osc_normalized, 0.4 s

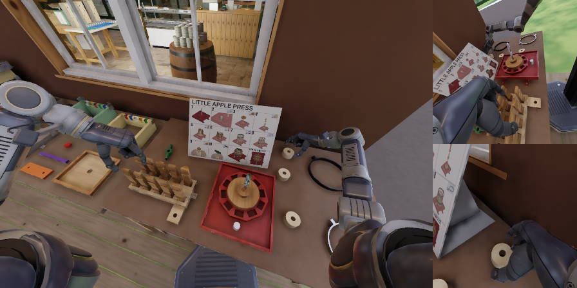R 567 -402 54, -9 46 -88, 98 20 0, 49, tips 15 3 125, 15 91 125, 6 44 75, -10 40 66, -21 39 60. L 348 250 275, -24 -6 -97, -26 97 1, 42, tips 15 -8 124, 15 -86 126, 6 -43 74, -10 -40 66, -22 -39 60. Base. Camera 111 -2 641, 65 -2 -76, -2 -100 0

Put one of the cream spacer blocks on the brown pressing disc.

[0.006, -0.004, -0.105, 0.000, 0.000, 0.000, 0.14, 0.000, 0.025, 0.000, 0.003, -0.049, -0.002, 0.000, 0.000, 0.000, 0.000, 0.000, 0.000, 0.000, 0.000, 0.000, 0.000, 0.000, -0.003, 0.000, 0.000, 0.000, 0.13, 0.000, 0.000, 0.000, 0.000, 0.000, 0.000, 0.000, 0.000, 0.000, 0.000, 0.000, 0.000, 0.000, 0.000, 0.000, 0.000, 0.000, 0.000]
